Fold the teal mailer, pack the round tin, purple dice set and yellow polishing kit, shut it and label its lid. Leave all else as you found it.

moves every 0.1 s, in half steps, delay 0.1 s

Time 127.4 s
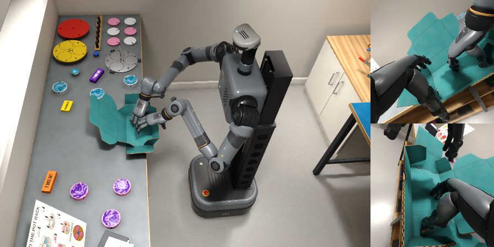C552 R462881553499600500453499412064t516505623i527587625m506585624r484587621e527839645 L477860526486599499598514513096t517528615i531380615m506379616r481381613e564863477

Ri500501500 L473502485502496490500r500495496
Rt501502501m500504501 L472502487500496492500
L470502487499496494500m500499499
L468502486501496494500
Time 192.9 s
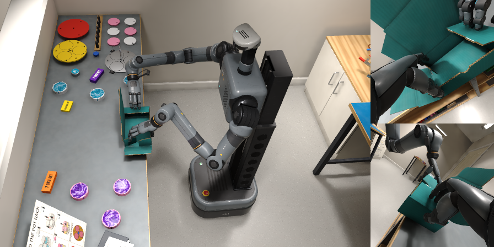C552 R455864567505590458511457410043t517517623i526578625m506575624r485576621e526837645 L471869519502600500600498508096t523486627i532371607m506371609r480371605e561863480

R499528477526500502500i500499500
R497530479533500502500i500498500m500503501
R493536480536500503500i500498500
R489548477539500501500
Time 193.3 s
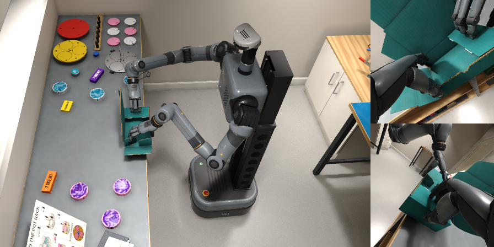C552 R456866564503596474512474404040t517517623i526577624m506571622r485576621e523835644 L471869519502600499600498508096t523485627i532371607m506370609r480371605e561863480

R484560473539502501500m500507503 Lt500496500
R482538479534502504500m500503502e471480477
R490522489520500503500t500501500i500499500
Rt500505500m500499500r500495500 L499530498503500480500
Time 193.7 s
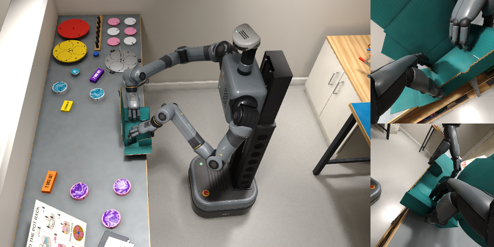C552 R454874560501600499512499401046t517515623i526576625m506579626r485576621e517831639 L471869519502600500600498508096t523486627i532371607m506371609r480371605e561863480

Rt500509499i500497499m500497498
R494506501t500512498i500495499m500496498 L498532500
R494506499t500511499r500499500 L499532498
Rt500509499r500499500
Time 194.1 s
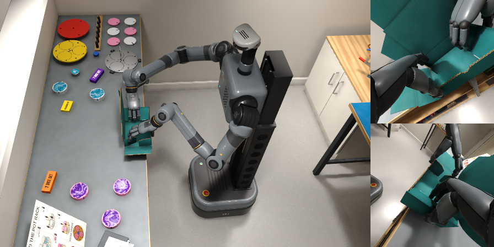C552 R454875560500600500512500401041t517518623i526575624m506576624r485573621e516831638 L471869519503600500600498508096t523486627i532371607m506371609r480371605e561863481

Rt500507499i500497500
Rt500509499
R495510497500500500500t501518497i499492499m500497500r500497499
R494514499502500499500t502527493i499487497m500494499r500496499
R494518501502500499500t502528493i499487497m500494499
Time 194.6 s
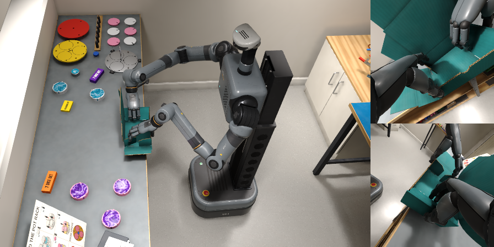C552 R454875561500600501512501401039t517519623i526574624m506575624r485572621e516831638 L471869519503600500600497508096t523486627i532371607m506371609r480371605e561863480

R497520497t502527492i499487497m500493498r500497500
R498522493500498498500i499489498m500495499
R498522493502498499500t502522494i499490498m500495500r500498500
R496518491r500498500
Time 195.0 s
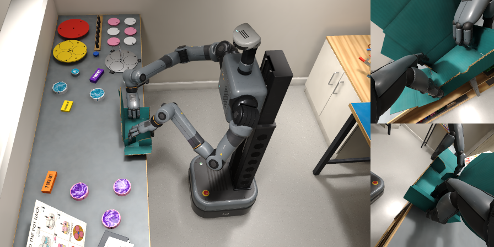C552 R453877563500600503511503401019t517530621i525564623m506567622r486567620e516831638 L471869520503600499600497508096t522486627i532371607m506370609r480371605e561863481

R496518491m500499500r500498500
R498518493t502519494r500498500
R497518495r500498500
R497518495500500498500t503522493i499491498m500496500r500498500
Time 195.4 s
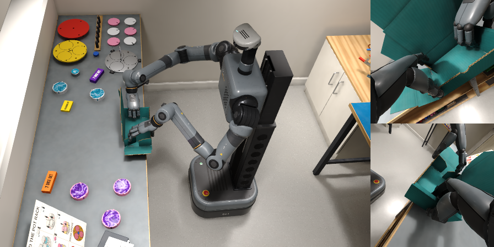C552 R453878564500600505511505401014t516533621i525561622m506564622r486565620e516831638 L471869520503600500600497508096t522486627i532371607m506370609r480371605e561863481

R497520497r500498500
R496520499r500498500
R496522501m500498499r500498500
R495522503497498497500r500498500
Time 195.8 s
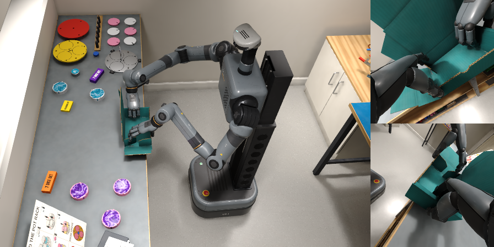C552 R453878564499600505511505401011t516534621i525561623m506562623r486563620e516831639 L471869519503600500600497508096t523485627i532371607m506370609r480371605e561863480

R495520503495498497500
R494520507492500498500i499490497r500497499
R494518507492500498500 L496530499
R494518507495500497500
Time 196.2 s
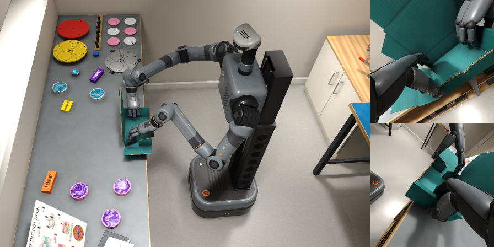C552 R453878564500600501512501401011t517536621i525562623m506563623r486562621e517831640 L471869519503600500600497508096t523485627i532371607m506370609r480371605e561863480

hold
Rt503517493i499488496m500496498
hold
L498528500t500497500m500511506
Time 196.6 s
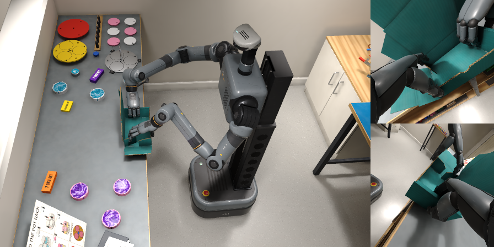C552 R453878565500600498512498401010t517537621i525563623m506564623r486563621e518832640 L471869519503600500600497508096t523485627i532371607m506370609r480371605e561863481

L504508499t500499500m500504502
R495518503 L510484500t500501500m500499500e479490503
Rt503517494i499486496m500494499 L510460502t500503500i500499499m500499499r500499499
R498514500t502515495 L508448500t499509499m500497497
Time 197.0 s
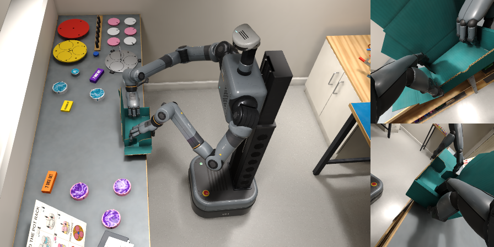C552 R453878565501600498512498401004t517540619i525560623m506562622r486561620e518832640 L473866519508600500599492508096t523485627i532371607m506371610r480371605e558862481

Ri499487496m500495499r500497499 L506466499t496528493
Rt502516494i499486495 Lt496536489
Rm500495499 Lt496538483
Lt497525486
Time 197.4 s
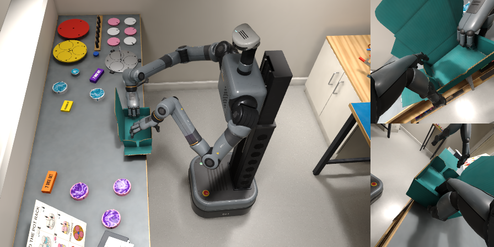C552 R453878565501600498512498401004t517540620i525560623m506561623r486561620e518832640 L474860520510599501599490508096t520509622i532370606m506369607r480370604e556861482

Lt498515490
Lt498510492
Lt499502497
L496504499t500501499
Lt500501499
hold
Lm500501501
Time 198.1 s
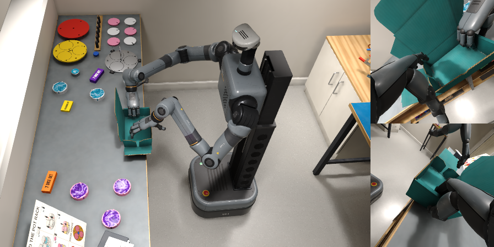C552 R453878565501600498512498401004t517539620i525559623m506560623r486560620e518832640 L474860519511599501599489508096t517536607i532370606m506369607r480370604e556861482

Li500501501
Rt501508497i499493498m500498499r500499500 L496476493500502500500t500495503i499506505m500506505r501505505
Rt499500500i500499500m500499500r500500501 L494430484501506502500t500492508i499511509m500511509r501511509
R498514500t500501500i500499500m500499500r500499500 L491398479501510504500t500488509i499512510m500512510r501512509
R499512498502500500500t500501500i500499500m500499500r500500499 L491392479501510504500t500487508i499512509m500512509r501512509e437462495
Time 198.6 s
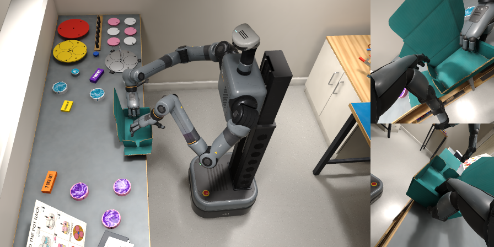C552 R453879565501600499512499401006t516537621i525560624m506560623r486561620e518832640 L473847516509600501600491504096t517528615i531380615m506379616r481379612e549858482

R499504496r500500499 L495398486501510504500t500489505i499513508m500512508r501511508e438440448
R501498494502500500500 L504412501501510504500i498514507m500513506r501511507e448424416
R501498494t501503499 L520440527501512506500t500497501i499514504m500513503r501513504e466432426
Rt501504499i500499499 L538478567501512506500t500499500i499512502m500512501r501513502e481452450
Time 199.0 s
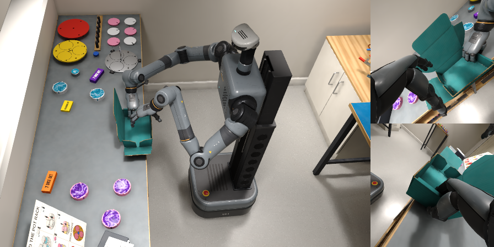C552 R453880564501600500512500401007t516537621i525560624m506560623r486561619e518832640 L473830516506600501600494497096t517517620i529394623m506392624r482391620e540847473

L549506594501512504500t500497501i499509500m500511500r501511500e484460463
Rt501505498i500498499 L553516605501514504500t500494503i499510500m500513500r501511500e479452468
L553518603503514505500t499490503i499513500m500513500r501511500e474458488
Rt501505498 L554518601503512505500t499490502i499506500m500511500r501511500e471478520
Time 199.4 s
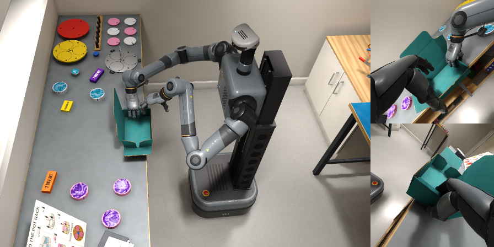C552 R453880564501600500512500401006t517538621i525561623m506560623r486561620e518832639 L484830536502600500599498487088t517513622i528409625m506408624r483407621e535836464

Ri500497499 L554518601503512505500t500492501i499505500m500505500r500505500
Rt501505498m500499499 L553518603503514505500t500490500m500502500r500504500
Rt501506498 L538528591503514505500t500487500
L505548565502514507500t500493500
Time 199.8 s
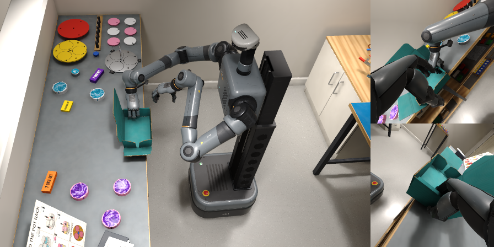C552 R453880564501600500512500401006t517538621i525560623m506561623r486561620e518832639 L495834557498600501597503477067t517500623i527416625m506416624r484415621e528834472

Rt500496502i500502501m500501501r500499501 L471566536502516507500t500494501i500505500m500503500
Rt500499501i500501500r500498501 L445582516502516507500t500498500i500501500m500501500
L431590504502516507500t500495500i500501500
Ri500499500m500499500r500498500 L426594501502516507500t500489500i500504500m500502500e527522480
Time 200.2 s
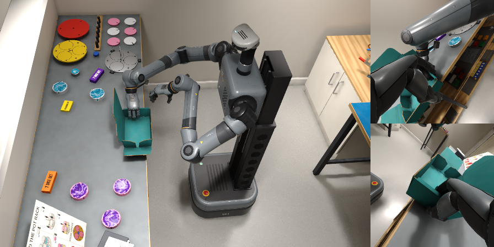C552 R453879564501600500512500401010t517536622i525562624m506562624r486560621e518832639 L488849565493600503594507467058t517492624i527419625m506417624r484416621e529836473

Rt500501500r500499500 L440576500502512507500t500499500i500499500m500499500
L467538498t500501500
Rt500500501 L490512498i500496500
Rt500499500i500501500 L499502498500500500500
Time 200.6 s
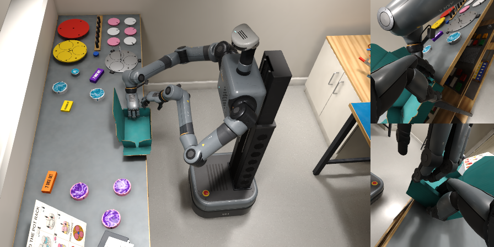C552 R453879564501600500512500401009t517536622i525561624m506561624r486560621e518832639 L478862565490599504591511460055t517489624i527418625m506417624r484416621e533839470

Rt500499500 L500500498
Rt500499500
Rt500498501m500502501r500504500
Rt500498501
L502498500
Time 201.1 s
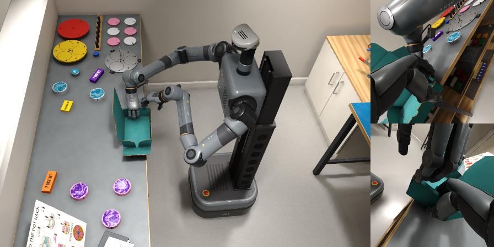C552 R453880564501600500512500401013t517533623i525562624m506562625r486562621e518832639 L478862565490599504591511460057t517489624i527417625m506416624r484416621e533839470

Rt500498500i500501501
L501498502
hold
hold
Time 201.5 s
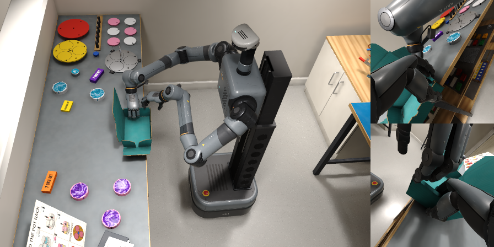C552 R453880564501600500512500401015t517531623i525563625m506563625r486563621e518832639 L478861566490599504591511460057t517489624i527417625m506416624r484416621e533839470

L499514494500502500500
L500526490500504500500
L500528492
L499524496500502500500
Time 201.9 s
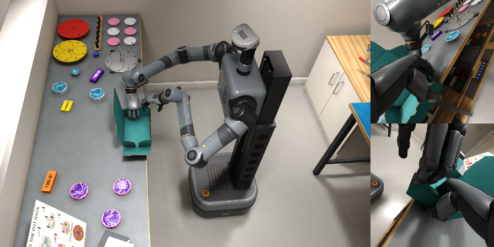C552 R453880564501600500512500401016t517531623i525563625m506563625r486563621e518832639 L478865564490599505590511458056t517489624i527417625m506417624r484416621e535840468

L499520498m500500501
hold
L499516498
Lm500498503
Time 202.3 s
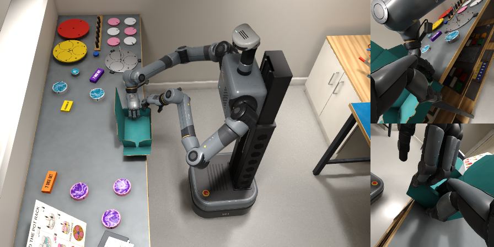C552 R453879564501600500512500401016t517531623i525563625m506563625r486563621e518832639 L478865565488599505590513458056t517489624i527417625m506418623r484416621e536841468

Rt500502500i500496500m500497500r500498500 Lm500497503
Rt500504500i499494500m500495500r500495500
Ri499494500m500494500 Lm500495503
Rt500504501i500498500m500494500r500495500
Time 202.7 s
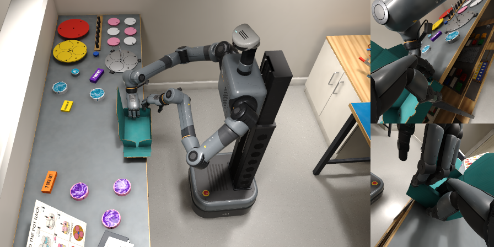C552 R453879564501600500512500401009t517533623i525559625m506559625r486560621e518832639 L478865564488599505590513458055t517490624i527417625m506419624r484416621e536841468

Rt500504500m500499499r500495500 Lm500495503
Rt501505498i500495498m500498498r501493500 Lm500495503
Rt502515494i499488496m500495497r500496499 Lm500495503
Rt503524489i499484493m500492496r500495498
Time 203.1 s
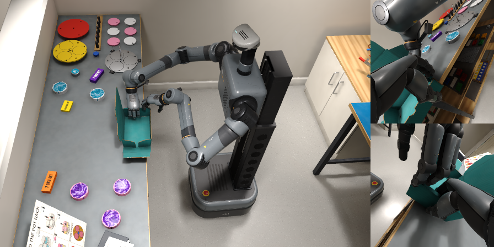C552 R453879564500600500512500401006t517535624i524557625m506557624r487555622e518832639 L478865564488599505590513458056t517490624i527417625m506418625r484416621e536841468

Rt504527488i499484493m500492497r500495498 Lm500494502
Rr500496498 L497522497
L496526499
R498502500502500500500 L494528499
R496504499504500499500 L495530497m500493503
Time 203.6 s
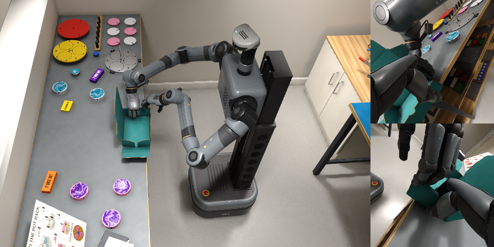C552 R453879564500600500512500401004t517536623i524556624m506556624r487555621e518832639 L478865564487599505590514458056t517490624i527417625m506418624r484416621e536841468

R496506499506500499500 L497534497m500492503
R498506500508500500500 L497536497m500491503
R498506500
Lm500491504
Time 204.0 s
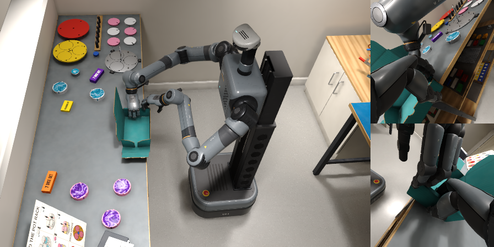C552 R453880564500600505512505401004t517536623i524556624m506556624r487555621e517831639 L478866564486599505589515458056t517490624i527417625m506418623r484416621e536841468

hold
Lm500491504
hold
Lm500490504
R498504500t503521492i499488496m500495498r500497499
R498502500t501507498i500496499m500498499r500499500 L499528498m500490505
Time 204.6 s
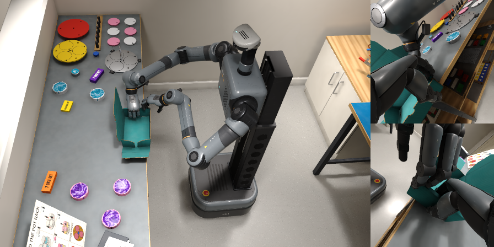C552 R453880564500600505512505401004t516536623i524556624m506556624r487555621e517831638 L478866564485599505589516458056t517490624i527417625m506418623r484416621e536841468

R498498500498500500500t500499500i500501500m500501500r500501500 L499522498m500489505
R498494500t500499500m500501500r500501500 L499516498
R497490497498502500500t500499500i500502500m500502500r500502500 L498512500
R496484493t500499500i500502500m500503500r500503500
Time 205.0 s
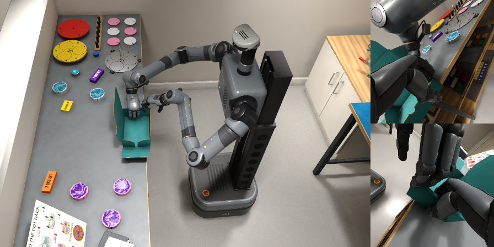C552 R453879564500600504512504401008t516532624i524557625m506557624r487556621e517831639 L478865564487599505590514458057t517490624i527417625m506415626r484416621e536841468

R496476489498502500500t501496499i501506500m500507500r499507500 L497512497m500493501
R498458491496502499500t501490499i501511500m500512500r499511500 L496498489m500496500
R497442495494502499500t501485499i501516500m500512500r499514500 L497484479499502496500m500497501
R497430503t501482500i502518500m500513500r499516500 L495480452500506498500m500502499
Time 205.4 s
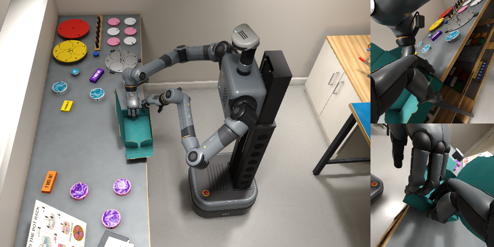C552 R453871562501600502510502401025t517525623i525566625m506567624r486565621e516830639 L478864563489599504590512458061t517490624i527417625m506408627r484416621e536841467

R500428510498500500500t500487500i501514500m500515500 L495484427502510500500m500507498e533478432
R502452507t500494500r499511500 L493490410501510502500m500508497e546474420
L494492414501510504500e548472427
L496498448501506502500e532480454
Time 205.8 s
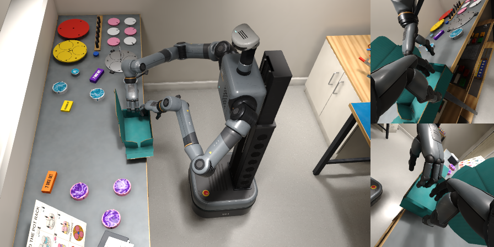C552 R453859563501600500510500400057t517510623i527582625m506583624r484582621e515826641 L476861545488599506586514451057t517490624i527417625m506416625r484416621e545835451

R498502501i500501500 L498500483m500501500e510492484
hold
hold
hold
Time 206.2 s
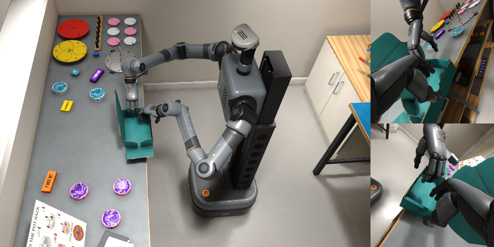C552 R452860563501600500510500400057t517510623i527583625m506584624r484584621e515826641 L476861543488599507586514451057t517490624i527417625m506416625r484416621e546834449

hold
R500502498
hold
hold
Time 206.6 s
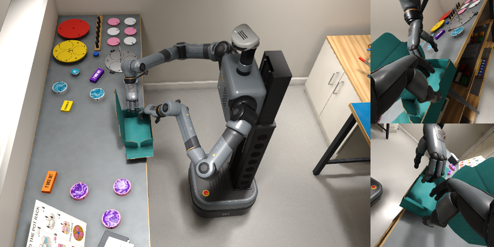C552 R452860563501600500510500400057t517510623i527583625m506584624r484584621e515826641 L476861543488599507586514451057t517490624i527417625m506417625r484416621e546834449

hold
hold
Le505510505
Le511528515
Le515540522
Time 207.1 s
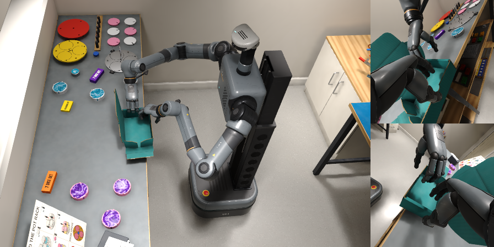C552 R452860563501600500510500400057t517510623i527583625m506584624r484584621e515826641 L476861543488599507586514451057t517490624i527417625m506417625r484416621e547837450

hold
Le504512507
hold
hold
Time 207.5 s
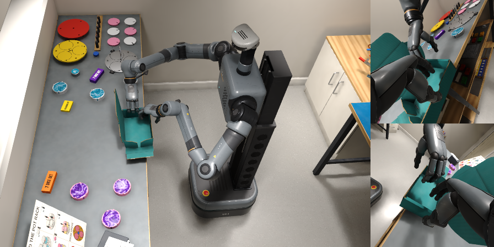C552 R452860563501600500510500400057t517510623i527583625m506584624r484584621e515826641 L476861543487599507586514451057t517490624i527417625m506417625r484416621e549840452

hold
L500496451497518497500t500496500i500505500m500505500r500505500
R504498493500504500500 L501494402495536495500
R519494457500518500500 L502490379496544493500t500496500i500505500m500505500r500505500
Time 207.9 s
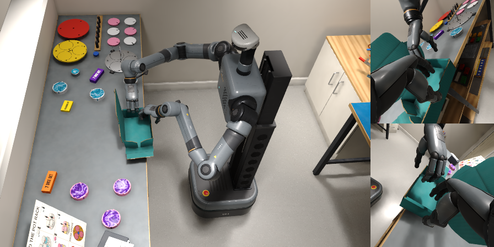C552 R452860563501600500509500400057t517510623i527583625m506584624r484584621e515826641 L476860536490599506581512443053t517488624i527419625m506419625r484419621e553834444

R537494424500534500500 L504488382498544493500t500496500i500504500m500504500r500504500
R538522429500544500500 L503488384500538498500t500499500i500501500m500501500
R530556452500548502500 L503488384506530501500t500494499i500504499m500502499
R515584489500550502500 L501490383513522505500t500499500i500501500m500501500
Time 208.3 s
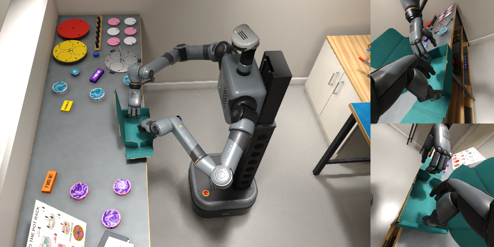C552 R458861551501600501488501401057t517510623i527583625m506584624r484584621e516829640 L477859513494600508563509423045t517484624i526423625m506423625r485423621e562821433

R504594517500548502500 L502492381520514509500t500496500i500502500m500502500
R501576521500532500500 L506494382524510510500t500501500i500499500m500500501
R500550508 L509500387526508512500
R500538502 L517524395534502522500t500501500i500499500
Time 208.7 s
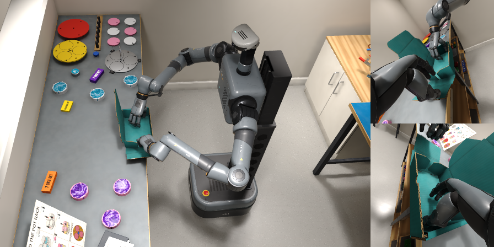C552 R460879552500600500456500410057t517510623i527583625m506584624r484584621e525839643 L477856485488596525551527419041t517482623i526425624m506424625r485424621e579814427

R500532500 L524550409542494531500
R501532502 L523570440542488531500
Rt500502501 L512582474537486527500
R501534504i500502500 L494592517526488521500
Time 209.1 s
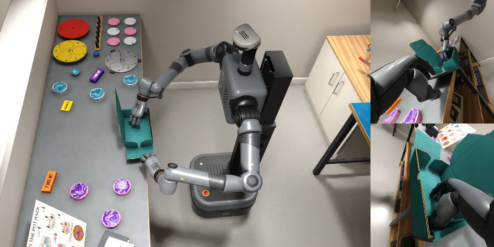C552 R460881551499600500456499410058t517508623i527582624m506583624r484584621e525840642 L481864470469583547546556431042t517482623i526424624m506424625r485424621e591828431

Rt500503501 L480586551516492512500
Rt500504501i500503501m500501501 L479536555
Ri500504501 L483480545500502500500
Rm500502501 L484454539498504500500e491480486
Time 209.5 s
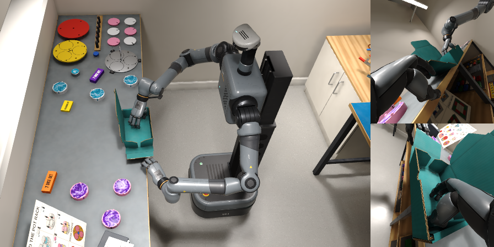C552 R460881551499600500456500410057t517508624i527581625m506583624r484584621e525839642 L479877479458572555543570443042t517482623i526424624m506424625r485424621e592843441

Rt500505500i500505500 L484452539500504500500e488478483
L482454539500506498500
L478460542500508498500
Ri500505500 L472466547500510500500
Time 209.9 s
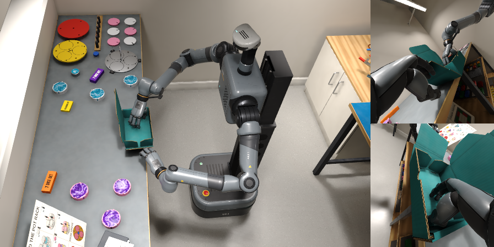C552 R460881551499600500456500410057t517509624i527582625m506583625r484584621e525839642 L476866488460572557541569441042t517482623i526424624m506424625r485424621e588839438

L470474548500512500500
Rt500505501 L468482546497518497500
L467490542493524496500
L466494537489528495500
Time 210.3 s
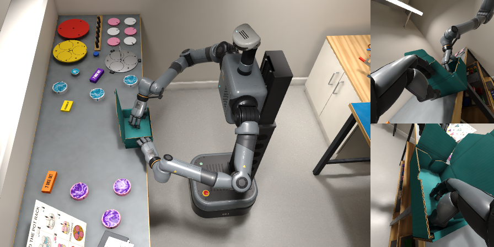C552 R460881551499600500456500410058t517509624i527584625m506584625r484584621e525839642 L471861498467573560534568435042t517482623i526424624m506424625r485424621e576839438

Rt500503500 L467498535485530492500
Rt500506499i500498500m500499500 L470504538481530491500
Rt501510499i500495500m500497500 L475508543475528492500m500500499
Rt501514499i499493500m500496500 L479516546471520491500e436470511
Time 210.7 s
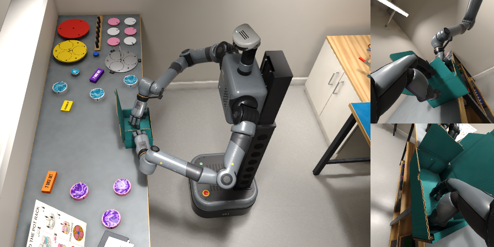C552 R460881551499600501456500410059t516508624i527584625m506583624r484584621e525839642 L467861505482580557522560423042t517482623i526425624m506424625r485424621e563836441

Rt501513500m500497500 L481524545467514492500
Rt501511500i500495500m500498500 L483532537465506494500i500497501
Rt501509500i500496500m500499500 L483534529463502493500
Rt501507500i500497500m500501500 L483536521463500493500i500497501
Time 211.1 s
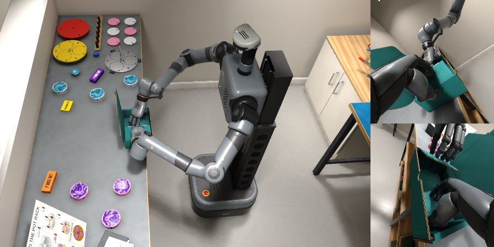C552 R460881551499600500456500410058t516508623i527584625m506581624r484584621e525839642 L464865514493592538515539409041t517482623i526426624m506424624r485424621e550830443

Rt501506500 L480534514461500493500i500499500m500499501
Rt501505500i500498500 L481536510461500493500i500501500
Rt501504500m500501500 L482536508465498494500
L488526505478498497500
